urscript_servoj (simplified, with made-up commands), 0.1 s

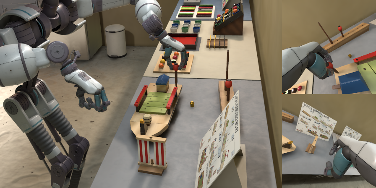R joints 125 98 -96 133 -116 71 -128, 528 -465 282, 1 0 -100, 98 -21 1, 16, tips 24 32 133, 26 84 135, 9 54 93. L joints 115 63 -102 127 47 -76 87, 649 253 180, 1 -1 -100, -96 -26 0, 23, tips 22 -35 153, 34 -77 155, 9 -78 154. Torso joints 483. Base. Camera 1179 -1624 1000, -33 83 -45, 94 34 -6
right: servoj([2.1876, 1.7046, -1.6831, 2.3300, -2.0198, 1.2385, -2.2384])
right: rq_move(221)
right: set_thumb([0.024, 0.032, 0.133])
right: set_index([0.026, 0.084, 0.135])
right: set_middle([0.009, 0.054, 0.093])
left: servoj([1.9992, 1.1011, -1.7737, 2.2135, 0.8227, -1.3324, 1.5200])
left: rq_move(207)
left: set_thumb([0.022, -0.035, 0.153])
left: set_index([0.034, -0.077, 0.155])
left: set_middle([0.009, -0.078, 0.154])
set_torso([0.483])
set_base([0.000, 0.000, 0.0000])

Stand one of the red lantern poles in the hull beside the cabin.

left: servoj([1.9929, 1.1027, -1.7749, 2.2131, 0.8139, -1.3235, 1.5206])
left: rq_move(240)
left: set_thumb([0.024, -0.047, 0.150])
left: set_index([0.033, -0.068, 0.153])
left: set_middle([0.009, -0.073, 0.152])
